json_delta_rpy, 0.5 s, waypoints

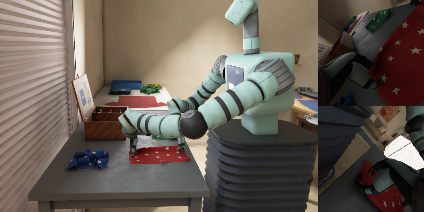R 322 -40 27, 0 7 -100, 0 100 7, 40, tips 13 13 104, 18 66 105, 3 65 106. L 533 -22 14, 0 0 -100, 0 100 0, 40, tips 13 -13 104, 18 -66 106, 4 -66 105. Base. Camera 520 1014 478, -9 -97 -24, -100 8 3

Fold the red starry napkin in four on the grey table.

{"right": {"position": {"x": 0.0, "y": -0.1, "z": 0.0}, "thumb": {"thumb_x": -0.1, "thumb_y": 0.2, "thumb_z": 0.0}, "index": {"index_x": 0.0, "index_y": 0.3, "index_z": -0.6}, "middle": {"middle_x": 0.0, "middle_y": 0.1, "middle_z": 0.0}}, "left": {"position": {"x": -0.2, "y": 0.6, "z": -4.3}, "grip": 0.53, "thumb": {"thumb_x": 0.0, "thumb_y": 3.0, "thumb_z": 0.0}, "index": {"index_x": 0.0, "index_y": -2.9, "index_z": -0.5}, "middle": {"middle_x": 0.0, "middle_y": -2.5, "middle_z": 0.0}}, "base": {"forward": -0.1, "left": -0.1, "turn_left": 0.0}}
